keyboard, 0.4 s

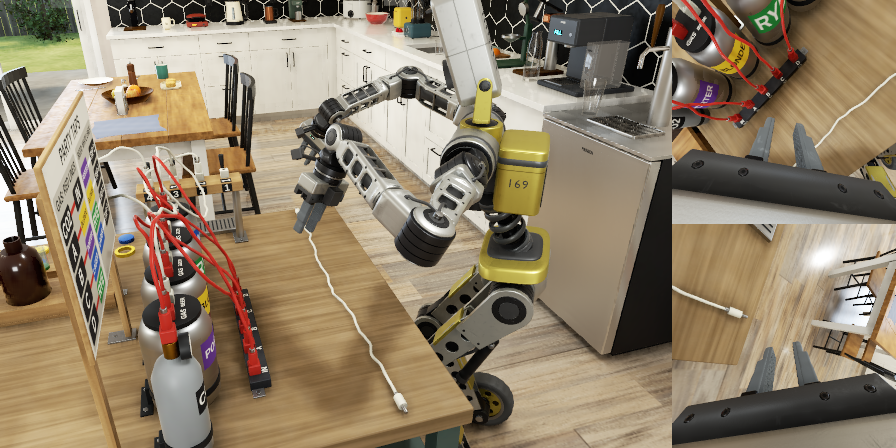R -115 591 1654, -45 82 36, -68 -58 46, 25. L -77 530 1045, -41 91 -5, 61 32 72, 27. Base. Camera 1535, -1 45 89, 100 2 0

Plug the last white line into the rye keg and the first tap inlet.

R> a11 f27 s18 i4 q10 l10 L> d41 f67 s61 k8 e9 l11
